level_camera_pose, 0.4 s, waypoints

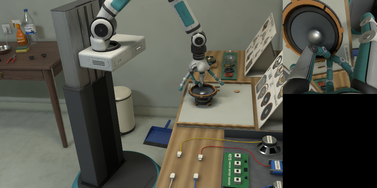R 227 788 1604, 0 100 0, -9 0 100, 6, tips 0 -10 134, 105 -34 135, 7 9 134, -7 9 134, -109 -36 133. Base. Camera 863, -4 45 89, 100 9 0
R557697651500600500491500600006t500500500i500500500m500500500r500500500l500500500 B500500500

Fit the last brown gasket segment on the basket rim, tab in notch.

R557697651500600500491500600013t500496500i501499500m502504500r498504500
